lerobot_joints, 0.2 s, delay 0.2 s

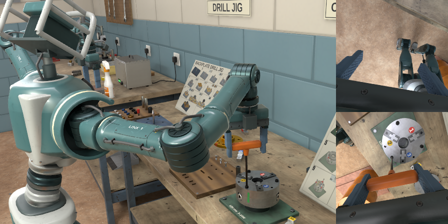R joints 97 77 -81 102 -85 105 142, 412 -418 212, 2 0 -100, 90 -44 1, 83. L joints 16 122 13 127 -47 93 -142, 269 318 312, 0 0 -100, 0 -100 0, 110. Torso joints 397. Base. Camera -233 -1080 628, 50 81 -31, 84 -54 -7
{"right_j1.pos": 97.3, "right_j2.pos": 76.6, "right_j3.pos": -80.8, "right_j4.pos": 101.6, "right_j5.pos": -85.3, "right_j6.pos": 104.7, "right_j7.pos": 141.8, "right_grip.pos": 76, "left_j1.pos": 15.7, "left_j2.pos": 122.4, "left_j3.pos": 13.3, "left_j4.pos": 127.0, "left_j5.pos": -46.8, "left_j6.pos": 92.7, "left_j7.pos": -142.5, "left_grip.pos": 100, "t1.pos": 397.5, "forward.pos": 0.0, "left.pos": 0.0, "turn_left.pos": 0.0}

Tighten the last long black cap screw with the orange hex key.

{"right_j1.pos": 97.6, "right_j2.pos": 76.3, "right_j3.pos": -80.2, "right_j4.pos": 101.4, "right_j5.pos": -85.1, "right_j6.pos": 105.6, "right_j7.pos": 136.7, "right_grip.pos": 67, "left_j1.pos": 15.8, "left_j2.pos": 122.4, "left_j3.pos": 13.2, "left_j4.pos": 127.1, "left_j5.pos": -46.8, "left_j6.pos": 92.7, "left_j7.pos": -142.5, "left_grip.pos": 100, "t1.pos": 397.4, "forward.pos": 0.0, "left.pos": 0.0, "turn_left.pos": 0.0}
